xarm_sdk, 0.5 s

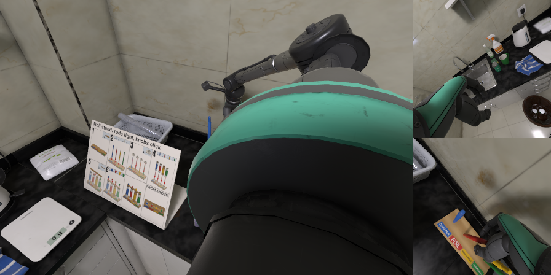R 269 -718 1021, -10 33 -94, 26 -90 -35, 12, tips 15 28 124, 15 66 126, 6 43 72, -10 41 64, -22 40 58. L 386 300 1253, -1 0 -100, -99 -14 1, 30, tips 15 -24 125, 24 -69 126, 6 -69 126, -10 -41 66, -21 -39 59. Base. Head -63 38. Camera 40 -77 1507, 35 -70 -62, -89 -45 0
right.set_servo_cartesian([268.8, -718.3, 1021.4, -159.8, 0.3, 16.4])
right.set_gripper_position(102)
right.move_thumb(14.7, 28.0, 124.5)
right.move_index(14.7, 66.4, 125.8)
right.move_middle(6.2, 42.8, 72.1)
right.move_ring(-10.3, 41.1, 64.0)
right.move_little(-22.0, 39.9, 58.1)
left.set_servo_cartesian([386.1, 300.3, 1252.7, 179.5, 0.3, -82.0])
left.set_gripper_position(268)
left.move_thumb(14.7, -24.1, 124.6)
left.move_index(24.2, -69.4, 125.9)
left.move_middle(6.0, -69.3, 125.6)
left.move_ring(-10.3, -40.5, 66.4)
left.move_little(-21.2, -39.3, 59.3)
base.move(0.0, 0.0, 0.0)
head.move(-63.1, 38.2)

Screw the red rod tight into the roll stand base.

right.set_servo_cartesian([270.2, -717.7, 1021.8, -159.7, 0.2, 80.1])
right.set_gripper_position(103)
right.move_thumb(14.9, 27.9, 124.5)
right.move_index(14.6, 65.9, 125.8)
right.move_middle(6.4, 43.7, 74.7)
right.move_ring(-10.3, 40.1, 65.7)
right.move_little(-21.5, 38.8, 59.8)
left.set_servo_cartesian([386.0, 300.4, 1252.8, 179.6, 0.3, -82.0])
left.set_gripper_position(264)
left.move_thumb(14.8, -23.8, 124.5)
left.move_index(24.2, -68.7, 125.9)
left.move_ring(-10.3, -40.6, 66.5)
left.move_little(-21.6, -39.3, 58.6)
base.move(0.1, 0.0, 0.0)
